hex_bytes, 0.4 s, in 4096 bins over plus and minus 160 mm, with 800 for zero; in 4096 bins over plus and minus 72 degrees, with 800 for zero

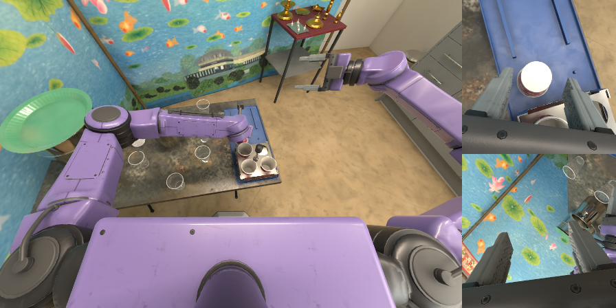R 233 337 467, -82 34 45, -1 79 -61, 71. L 51 576 411, 16 82 55, 96 0 -28, 64. Base. Head 0 63. Camera 698, 0 89 45, 100 0 0

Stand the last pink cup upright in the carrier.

8008008008008008003EA7BA7F09C2800800800515800800800800800
